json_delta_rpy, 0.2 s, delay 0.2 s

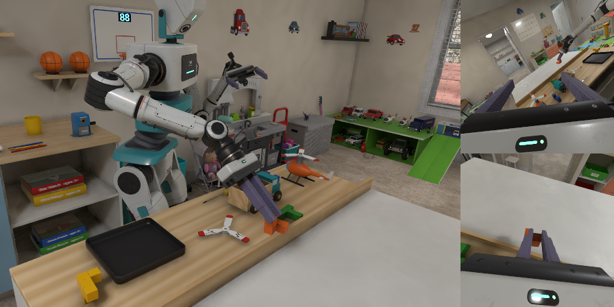R 543 -583 146, 68 -30 -67, -41 -91 0, 22. L 379 172 373, 48 -87 -11, -84 -42 -33, 128. Base. Camera 547 -1340 574, -15 93 -34, 98 18 6

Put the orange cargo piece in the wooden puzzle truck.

{"right": {"position": {"x": -0.6, "y": 30.1, "z": 1.2}, "rotation": {"roll": -0.1, "pitch": 0.1, "yaw": 8.2}, "grip": 0.00}}
